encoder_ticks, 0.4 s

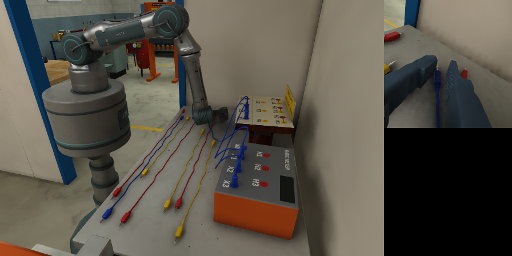R joints 14 70 98 78 73 4, 554 109 38, 9 94 -33, 99 -5 14, 20. Torso joints 310. Base. Camera 503 -1032 532, -2 89 -46, 100 1 -2
2206,2840,3164,2934,2877,2092,20,310,0,0,2048

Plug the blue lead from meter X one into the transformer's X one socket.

2200,2878,3082,2848,2910,2132,20,310,0,0,2048
